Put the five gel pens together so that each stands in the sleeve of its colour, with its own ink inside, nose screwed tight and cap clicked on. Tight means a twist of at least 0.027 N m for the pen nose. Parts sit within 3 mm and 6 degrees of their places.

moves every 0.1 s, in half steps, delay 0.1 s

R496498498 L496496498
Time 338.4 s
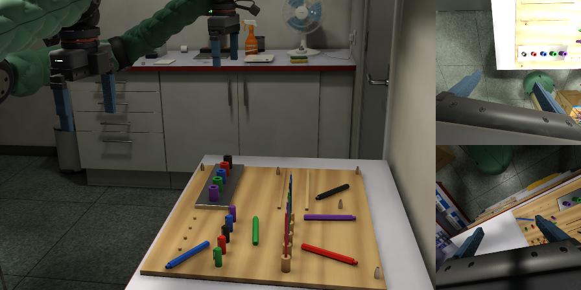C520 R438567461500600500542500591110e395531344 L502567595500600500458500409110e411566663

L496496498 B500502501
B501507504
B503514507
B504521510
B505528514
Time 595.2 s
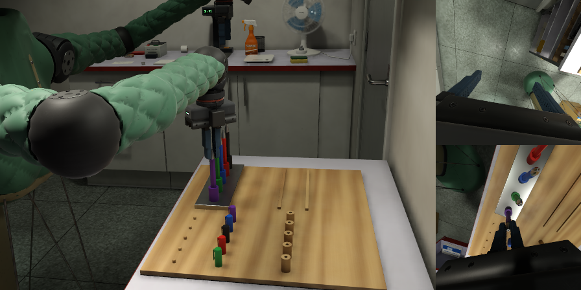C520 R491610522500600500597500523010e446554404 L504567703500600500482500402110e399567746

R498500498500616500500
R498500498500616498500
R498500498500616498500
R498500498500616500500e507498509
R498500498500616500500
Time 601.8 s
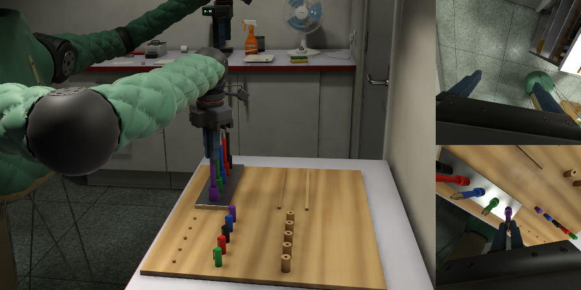C520 R491610522500600501542501409010e446552404 L504566703500600500482500402110e399567746

R498498498498614500500e507494507
R498498498498614500500
R498498498500614500500
R498498498500616498500e505494506
R498498498500612500500
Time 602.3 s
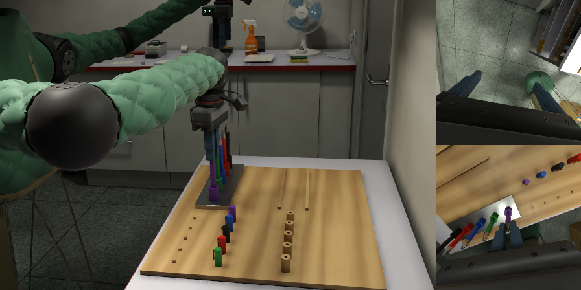C520 R491610522500600500445500416010e446550404 L504567703500600500482500402110e399567746

R498498500500606500500
R498498498500598500500
R498498498500580500500
R498498498500562500500e507494509
R498498498500536500500
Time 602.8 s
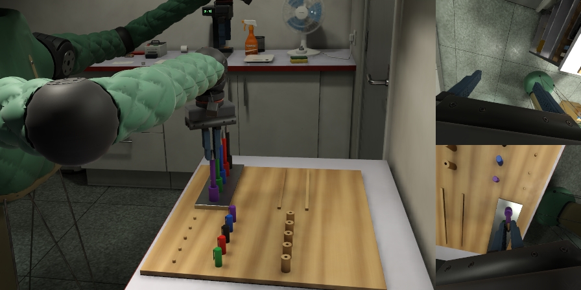C520 R491610522500600500402500482010e446549404 L504567703500600500482500402110e399567746

hold
hold
hold
R498498498500488500500
R498498498500476500513
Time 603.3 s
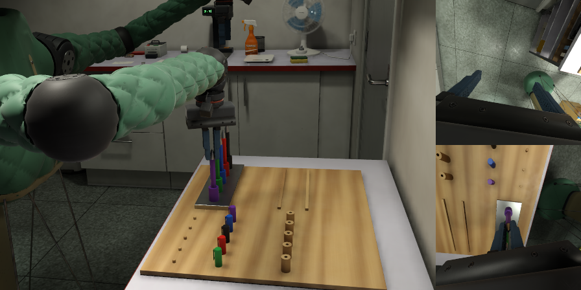C520 R491610522500600500402500482010e446548404 L504567703500600500482500402110e399567746

R498498498500480500500
hold
hold
hold
hold
R498470498
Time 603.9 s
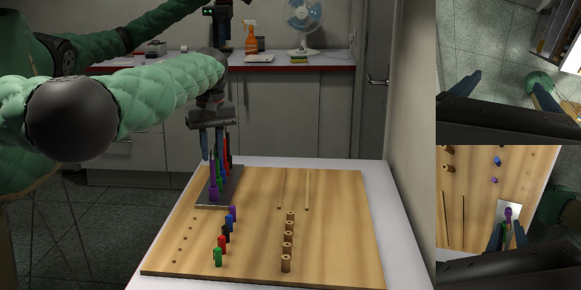C520 R491610522500600500404500473023e446548404 L504567703500600500482500402110e399567746

R499446494500494500503
R511452473500464498500
R523484447500432500500
R532524426500414500500e470530463
R534554424502414500500e470540465
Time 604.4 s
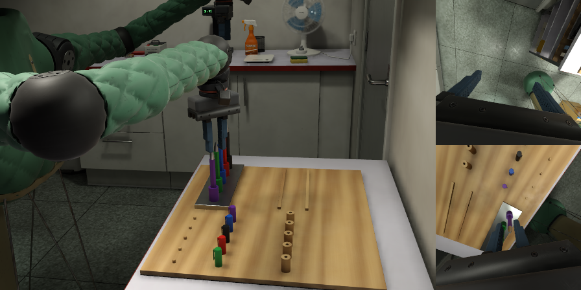C520 R496607512500600500426500433023e441548399 L504567703500600500482500402110e399567746

R531568430500418500500e475542471
R526568441500426500500e482540480
R518560460500438498500
R509556475500448498500
R502546486500464498500
